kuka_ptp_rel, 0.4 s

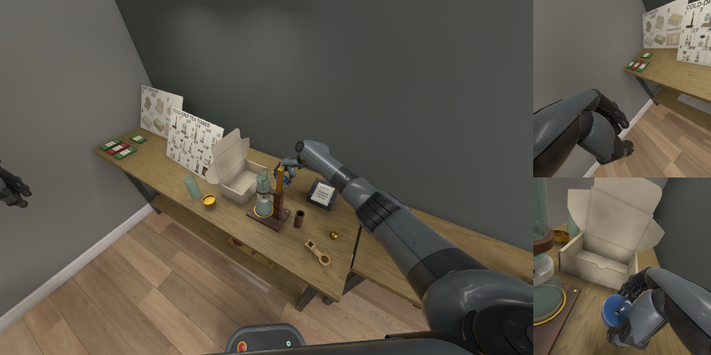R joints 53 24 -37 47 77 -56 -27, 708 -121 878, -16 18 -97, 74 67 0, 50, tips 17 14 123, 27 82 125, 6 80 124, -13 42 57. L joints -32 77 38 115 57 -75 49, 442 594 1135, 1 0 -100, -77 -64 -1, 20, tips 17 -29 124, 25 -65 124, 6 -65 125, -13 -41 67. Torso joints 733. Base. Head -4 46. Camera 130 -6 1489, 69 -4 -72, -6 -100 0

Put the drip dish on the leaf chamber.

R: PTP_REL {A1 8.78, A2 2.03, A3 3.40, A4 -1.18, A5 5.92, A6 -16.07, A7 -9.79}
R: GRIP(35.6)
L: PTP_REL {A1 -0.09, A2 -0.13, A3 0.19, A4 0.13, A5 -0.03, A6 -0.10, A7 -0.06}
L: GRIP(19.8)
